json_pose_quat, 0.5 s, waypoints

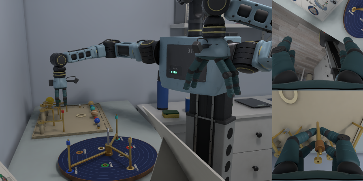R 375 -565 112, 0 0 -100, 49 87 0, 1, tips 18 -7 129, 19 10 130, -19 10 130, -19 -8 130. L 371 261 307, 0 0 -100, 0 -100 0, 112, tips 19 66 131, 19 -66 131, -19 -66 131, -19 66 131. Base. Camera 1007 615 448, -69 -70 -21, -71 70 0
{"right": {"position": [0.375, -0.565, 0.112], "rotation": [0.001, -0.251, -0.968, 0.000], "gripper": 0.001, "thumb": [0.018, -0.007, 0.129], "index": [0.019, 0.010, 0.130], "middle": [-0.019, 0.010, 0.130], "ring": [-0.019, -0.008, 0.130]}, "left": {"position": [0.371, 0.261, 0.307], "rotation": [0.001, -1.000, 0.000, 0.001], "gripper": 0.112, "thumb": [0.019, 0.066, 0.131], "index": [0.019, -0.066, 0.131], "middle": [-0.019, -0.066, 0.131], "ring": [-0.019, 0.066, 0.131]}, "base": [0.000, 0.000, 0.000]}

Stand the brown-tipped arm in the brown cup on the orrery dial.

{"right": {"position": [0.409, -0.459, 0.151], "rotation": [0.001, 0.101, -0.995, 0.000], "gripper": 0.000, "thumb": [0.018, 0.019, 0.112], "index": [0.019, -0.030, 0.098], "middle": [-0.019, -0.030, 0.097], "ring": [-0.019, 0.032, 0.097]}}
